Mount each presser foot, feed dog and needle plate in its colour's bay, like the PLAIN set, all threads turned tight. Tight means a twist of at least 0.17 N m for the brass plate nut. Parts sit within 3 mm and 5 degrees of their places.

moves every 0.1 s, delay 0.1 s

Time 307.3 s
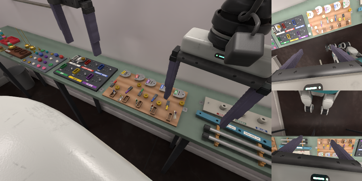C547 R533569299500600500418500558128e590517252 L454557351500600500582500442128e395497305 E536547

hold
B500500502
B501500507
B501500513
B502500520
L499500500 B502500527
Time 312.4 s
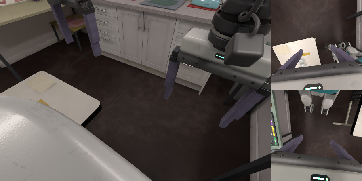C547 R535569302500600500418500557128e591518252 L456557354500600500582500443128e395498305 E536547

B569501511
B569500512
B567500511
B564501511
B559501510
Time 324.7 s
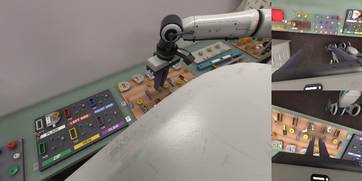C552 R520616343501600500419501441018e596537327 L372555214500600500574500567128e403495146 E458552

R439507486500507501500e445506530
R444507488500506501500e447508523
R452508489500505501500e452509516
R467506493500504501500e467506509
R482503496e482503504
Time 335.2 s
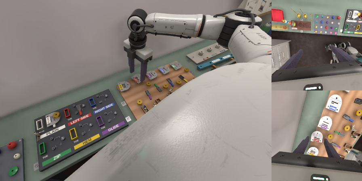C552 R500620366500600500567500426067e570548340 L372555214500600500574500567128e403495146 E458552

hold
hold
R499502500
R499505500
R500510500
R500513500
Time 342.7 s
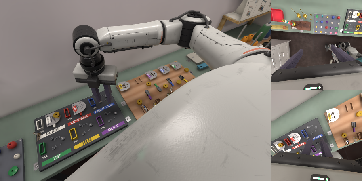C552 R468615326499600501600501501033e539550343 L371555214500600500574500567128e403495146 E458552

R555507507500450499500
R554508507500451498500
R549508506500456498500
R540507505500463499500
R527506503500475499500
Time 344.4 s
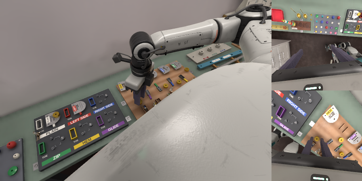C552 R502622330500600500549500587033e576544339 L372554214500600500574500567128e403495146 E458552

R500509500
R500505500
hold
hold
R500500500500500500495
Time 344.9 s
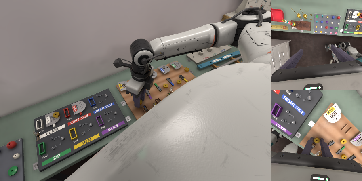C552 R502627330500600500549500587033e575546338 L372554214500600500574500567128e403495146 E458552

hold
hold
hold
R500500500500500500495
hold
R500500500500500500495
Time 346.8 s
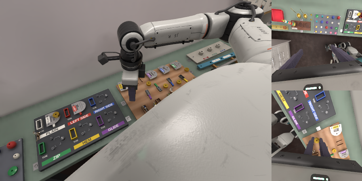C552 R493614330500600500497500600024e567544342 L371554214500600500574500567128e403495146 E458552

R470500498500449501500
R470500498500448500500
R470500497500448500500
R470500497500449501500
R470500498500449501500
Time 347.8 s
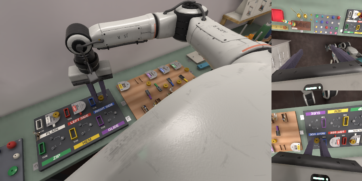C552 R460614327500600499407500463024e533544344 L372554214500600500574500567128e403495146 E458552

R470507498501449501500
R471508498500450500500
R474509498500454500500
R478508498500461501500
R485506499501474501500
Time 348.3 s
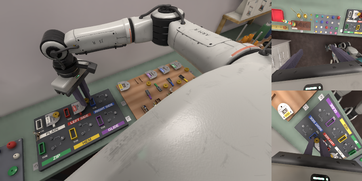C552 R444618326501600500474500403024e518545339 L371554214500600500574500567128e403495146 E458552

R492503500501487501500
R497501500500495500500
hold
hold
R501500499500500501500
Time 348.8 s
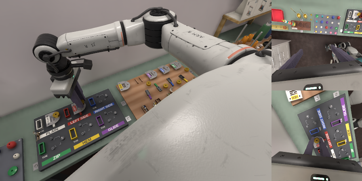C552 R440620325500600500500500400024e514545337 L372554214500600500574500567128e403495146 E458552

R501501500
R500503500500501501500
R500504500
R500504500
R500503500
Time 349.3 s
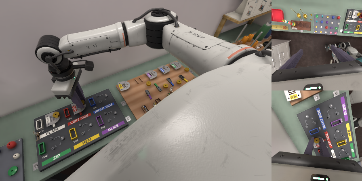C552 R440621325499600500499500400024e515546338 L372554214500600500574500567128e403495146 E458552

hold
R500501500
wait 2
R500501500500525500500
R500502500500550500500
R500501500501559500500
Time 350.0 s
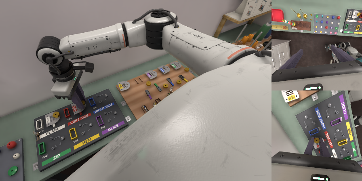C552 R440622325499600500485500401024e515547338 L372554214500600500574500567128e403495146 E458552

R500501500500560500500
R500501500500560500500
R500501499500560500500
R500501499500560500500
R500501499500560500500
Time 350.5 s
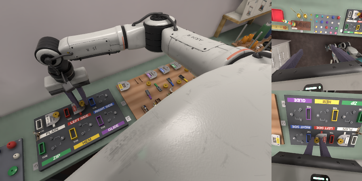C552 R440622325500600501405500470024e514549337 L372554214500600500574500567128e403495146 E458552

R500501499500560500500
R500501500500560500500
R500501500500560500500
R500501499500560500500
R500501499500560500500
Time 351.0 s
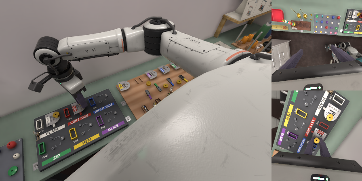C552 R440622325501600501432500573024e514551336 L372554214500600500574500567128e403495146 E458552

R500501500500560500500
R500501500500560500500
R500501500500560500500
R500501500500560500500
R500501500500560500500
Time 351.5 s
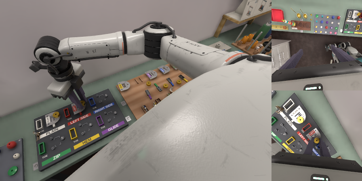C552 R440622325501600499537500593024e514554336 L372554214500600500574500567128e403495146 E458552

R500501500500560500500
R500501500500560500500
R500501500500560500500
R500501500500560500500
R500501500500560500500
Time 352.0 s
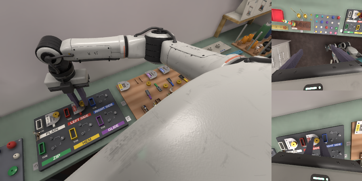C552 R440622325500600499600500507024e515558335 L372554214500600500574500567128e403495146 E458552

R500501500500559500500
R500501500500559500500
R500501500500556500500
R500501500500536500500
hold
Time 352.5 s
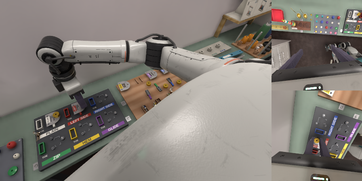C552 R440622325499600500552500415024e515562333 L372554214500600500574500567128e403495146 E458552

hold
hold
R500501500500500500510
R500501500500500500506
hold
hold
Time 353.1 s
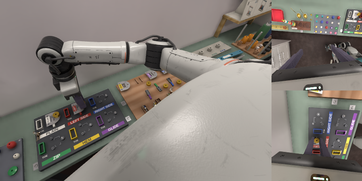C552 R440622325499600500542500409033e515563333 L372554214500600500574500567128e403495146 E458552

hold
hold
R500500500500486500500
R500500500500463500500
R500500500500446500500
R500499500500441500500
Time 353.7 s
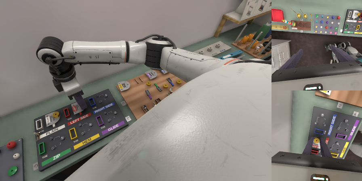C552 R440622325499600499563500423030e515562334 L372554214500600500574500567128e403495146 E458552

R499499500500440500500
R500500500500440500500
R500500500500440501500
R500500500500440501500
R500499500500440500500
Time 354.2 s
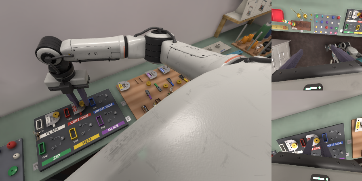C552 R440622325500600499597500523030e515557335 L372554214500600500574500567128e403495146 E458552

R500499500500440500500
R500499500500440500500
R500500500500441500500
R500500500500441500500
R500499500500440500500
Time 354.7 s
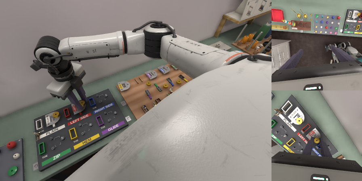C552 R440622325501600499521500598030e514553336 L372554214500600500574500567128e403495146 E458552

R501500500500440500500
R500500500500440500500
R500500501500440500500
R500500500500440500500
R500500500500441499500
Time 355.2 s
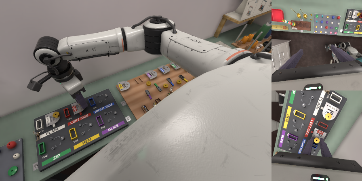C552 R440622325501600501421500561030e514550337 L372554214500600500574500567128e403495146 E458552

R500500500500441499500
R499500500500440500500
R500500500500440500500
R500500501500440500500
R500500500500440500500
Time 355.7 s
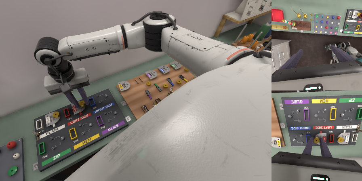C552 R440622325500600502410500456030e514548337 L372554214500600500574500567128e403495146 E458552

R500500500500440500500
R500500500500440500500
R500500500500454500495
R500500500500478500500
hold
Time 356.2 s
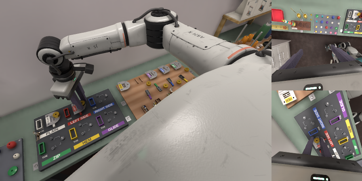C552 R440622325498600500493500400030e515546338 L372554214500600500574500567128e403495146 E458552

hold
R500500500500500500495
hold
hold
hold
R500500500500513500505
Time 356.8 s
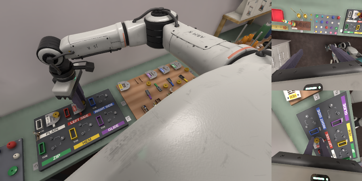C552 R440622325498600500498500400024e515546338 L372554214500600500574500567128e403495146 E458552

R500500500500537500500
R500500500500554499500
R500500500500559500500
R500500500500560500500
R500500500500560500500
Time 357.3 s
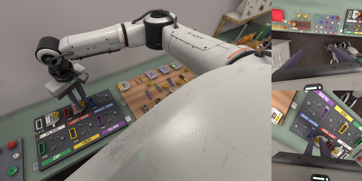C552 R440622325499600501435500424024e514547338 L372554214500600500574500567128e403495146 E458552

R500500500500560500500
R500500500500560500500
R500500500500560500500
R500500500500560500500
R500500500500560500500
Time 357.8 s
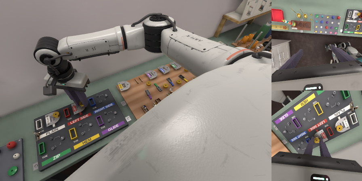C552 R440622325501600501403500526024e514549337 L372554214500600500574500567128e403495146 E458552

R500500500500560500500
R500500500500560500500
R500500499500560500500
R500500499500560500500
R500500499500560500500
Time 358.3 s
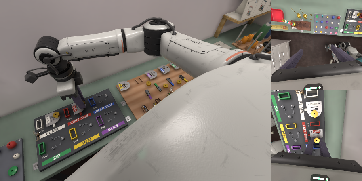C552 R440622325501600500482500598024e514552336 L372554214500600500574500567128e403495146 E458552

R500500499500560500500
R500500499500560500500
R500500499500560500500
R500500499500560500500
R500500500500560500500
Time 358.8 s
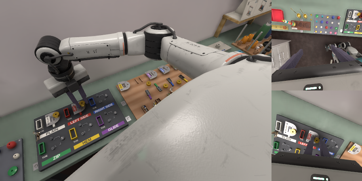C552 R440622325500600499581500559024e514555336 L372554214500600500574500567128e403495146 E458552

R500500500500560500500
R499500500500560500500
R499500500500560500500
R499500500500560500500
R500500500500559500500
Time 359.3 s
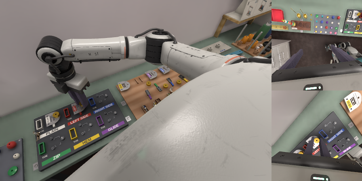C552 R440622325499600499588500452024e515559335 L372554214500600500574500567128e403495146 E458552

R500500500500546500500
R500500500500523500500
hold
hold
R500500500500500500510
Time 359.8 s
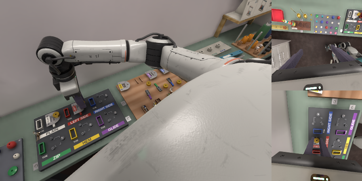C552 R440622325499600500541500409024e515562334 L372554214500600500574500567128e403495146 E458552

R500500500500500500506
hold
hold
R500500500500496500500
R500500500500475500500
R500500500500453500500
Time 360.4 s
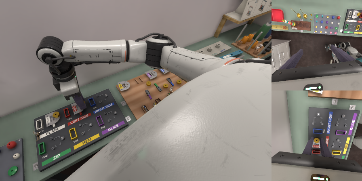C552 R440622325499600500543500410030e515561334 L372554214500600500574500567128e403495146 E458552

R500500500500442500500
R500500500500440500500
R500500500500440500500
R500500500500440500500
R500500500500440500500
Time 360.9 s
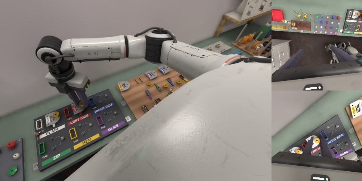C552 R440622325500600499599500489030e515557335 L372554214500600500574500567128e403495146 E458552

R500500500500440500500
R500500500500441501500
R500500500500441501500
R501500500500440500500
R500499500500440500500
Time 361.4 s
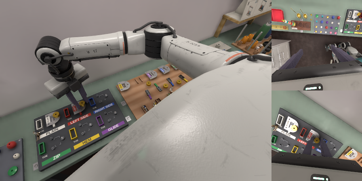C552 R440622325500600499553501585030e514554336 L372554214500600500574500567128e403495146 E458552

R500500500500440500500
R500500500500440500500
R500500500500440500500
R500500500500440500500
R500500500500441500500
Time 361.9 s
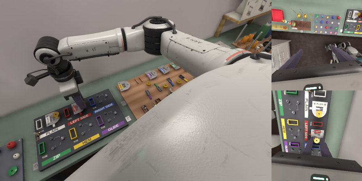C552 R440622325501600500446500584030e514550337 L372554214500600500574500567128e403495146 E458552

R500500500500441500500
R500500500500440500500
R500500501500440500500
R500500501500440499500
R500500500500440499500
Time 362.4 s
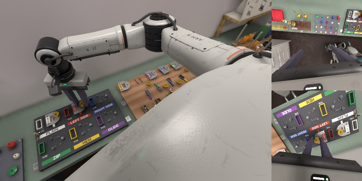C552 R440622325500600501401500489030e514548337 L372554214500600500574500567128e403495146 E458552

R499500499500440500500
R500500500500440500500
R500500500500441500500
R500500500500445500495
R500500500500465500500
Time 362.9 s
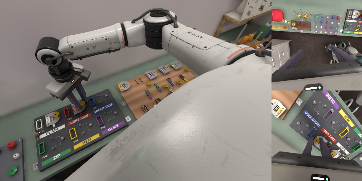C552 R440622325499600501467500406030e514546338 L372554214500600500574500567128e403495146 E458552

R500500500500487500500
hold
R500500500500500500495
hold
R500500500500504500495
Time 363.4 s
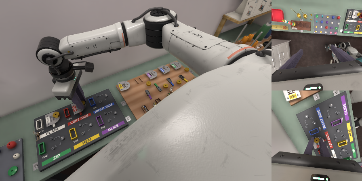C552 R440622325499600501498500400024e514545338 L372554214500600500574500567128e403495146 E458552

R500500500500525500500
R500500500500548500500
R500500500500558500500
R500500500500559500500
R500500500500560500500
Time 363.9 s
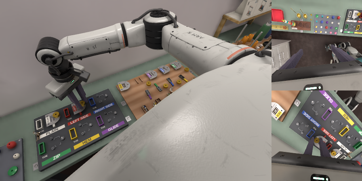C552 R440622325499600501443501418024e514546337 L372554214500600500574500567128e403495146 E458552

R500500500500560500500
R500500500500560500500
R500500500500560500500
R500500500500560500500
R500500499500560500500
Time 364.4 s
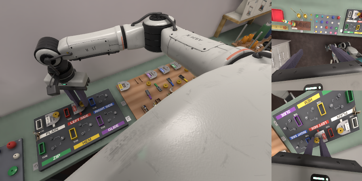C552 R440622325501600501401501516024e514549337 L372554214500600500574500567128e403495146 E458552

R500500499500560500500
R500500499500560500500
R500500499500560500500
R500500499500560500500
R500500499500560500500
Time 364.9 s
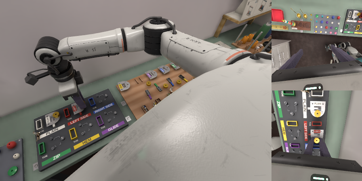C552 R440622325501600500472501596024e514551336 L372554214500600500574500567128e403495146 E458552

R500500499500560500500
R500500499500560500500
R500500500500560500500
R499500500500560500500
R499500500500560500500
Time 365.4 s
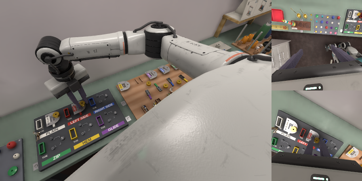C552 R440622325500600499574501567024e515554336 L372554214500600500574500567128e403495146 E458552

R499500500500560500500
R499500500500560500500
R500500500500560500500
R500500500500560500500
R500500500500560500500
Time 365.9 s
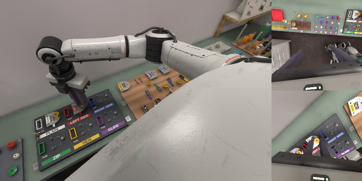C552 R440622325499600499592501462024e515558335 L372554214500600500574500567128e403495146 E458552

R500500500500555500500
R500500500500535500500
hold
R500500500500502500500
hold
